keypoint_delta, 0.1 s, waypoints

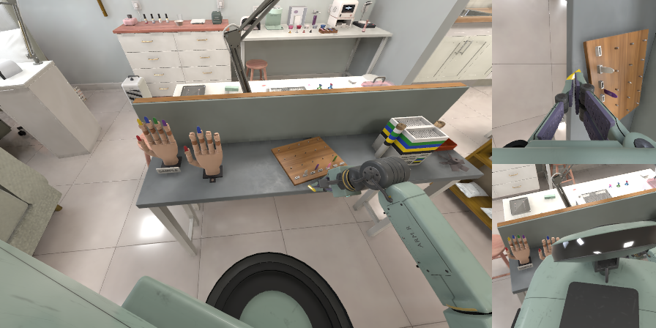R 262 529 354, -19 88 44, -11 -46 88, 2. Base. Camera 565, 0 75 66, 100 0 0

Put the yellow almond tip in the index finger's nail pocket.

R501501499499504492496492513 B500501500
